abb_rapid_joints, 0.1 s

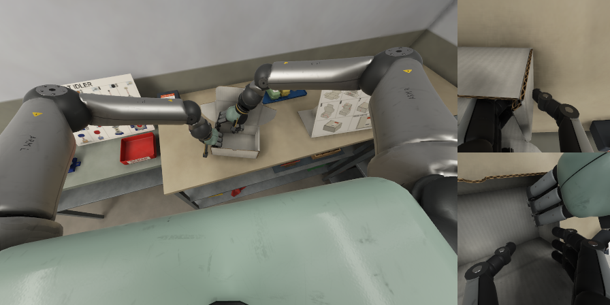R joints 86 38 -106 98 -49 -1 80, 563 -89 98, 13 38 -92, 34 85 40, 60, tips 0 -40 145, 23 39 146, 0 38 147, -23 38 146. L joints 83 15 -113 95 -52 -27 55, 544 -8 38, 35 -15 -93, 35 94 -2, 11, tips 0 5 144, 23 -26 146, 0 -23 146, -23 -21 146. Torso joints 838. Base. Head -11 62. Camera 119 -13 695, 46 -9 -88, -18 -98 0
T_ROB_R: MoveAbsJ [86.0,37.7,-106.0,97.6,-48.7,-0.8,79.8], vmax, fine, tool0;
T_ROB_R: g_MoveTo 60.2;
T_ROB_R: Set_thumb [0.0,-39.6,144.9];
T_ROB_R: Set_index [23.0,38.6,146.4];
T_ROB_R: Set_middle [0.0,38.3,146.8];
T_ROB_R: Set_ring [-23.0,38.0,146.4];
T_ROB_L: MoveAbsJ [83.2,14.9,-113.4,95.2,-51.8,-27.1,55.0], vmax, fine, tool0;
T_ROB_L: g_MoveTo 10.5;
T_ROB_L: Set_thumb [0.0,4.8,143.7];
T_ROB_L: Set_index [23.0,-26.3,145.8];
T_ROB_L: Set_middle [0.0,-23.4,145.7];
T_ROB_L: Set_ring [-23.0,-20.7,145.9];
Set_torso [837.8];
Set_base [0.0,0.0,0.0];
Set_head [-10.6,61.9];

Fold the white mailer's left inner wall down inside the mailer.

T_ROB_R: MoveAbsJ [85.9,37.4,-106.1,99.3,-48.2,-4.9,81.3], vmax, fine, tool0;
T_ROB_R: g_MoveTo 60.1;
T_ROB_R: Set_thumb [0.0,-40.0,144.7];
T_ROB_R: Set_middle [0.0,38.6,146.8];
T_ROB_R: Set_ring [-23.0,38.1,146.3];
T_ROB_L: MoveAbsJ [83.1,15.0,-113.4,95.3,-51.6,-27.1,54.9], vmax, fine, tool0;
T_ROB_L: g_MoveTo 0.0;
T_ROB_L: Set_thumb [0.0,-4.1,139.7];
T_ROB_L: Set_index [23.0,-21.4,144.7];
T_ROB_L: Set_middle [0.0,-16.0,143.4];
T_ROB_L: Set_ring [-23.0,-9.9,141.9];
Set_base [0.0,0.1,0.0];
